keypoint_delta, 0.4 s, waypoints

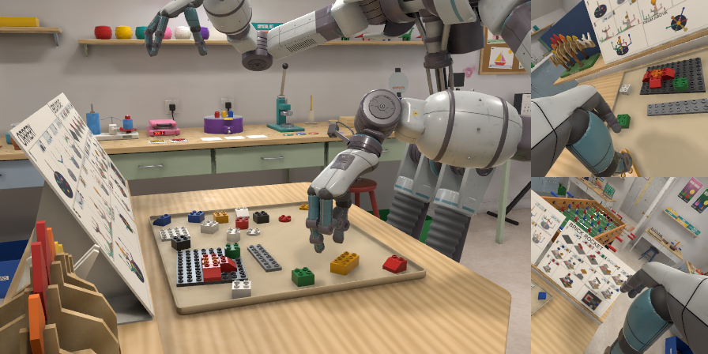R -246 -38 1478, 0 100 0, -90 0 -43, 119, tips 21 -14 152, 30 130 154, 6 130 155. L 117 321 900, -3 100 0, 65 2 76, 24, tips 21 -27 153, 22 -89 155, 9 -54 93. Camera 390, 0 22 98, 100 1 0

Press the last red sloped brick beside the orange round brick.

R500500500500500499500501500t500500500 L547500501485500503527500493t500499500i500500500m500500499
